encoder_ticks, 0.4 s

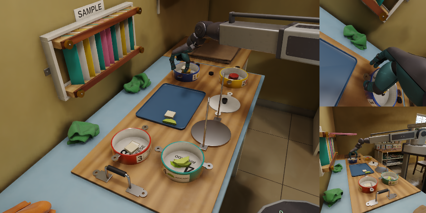R joints 46 82 213 12 -47 -21, 632 -533 98, -1 0 -100, 86 -50 -1, 49, tips 15 16 122, 24 79 123, 7 80 123, -9 32 78, -18 33 70. Torso joints 694. Base. Camera 629 539 640, 8 -81 -58, -100 -8 -2
2567,2982,213,2189,1511,1811,49,15,16,122,24,79,123,7,80,123,-9,32,78,-18,33,70,694,0,0,2048

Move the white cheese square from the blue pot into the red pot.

2649,2991,266,2313,1444,1583,49,15,15,122,24,80,123,7,80,123,-9,31,78,-18,33,70,694,0,0,2048
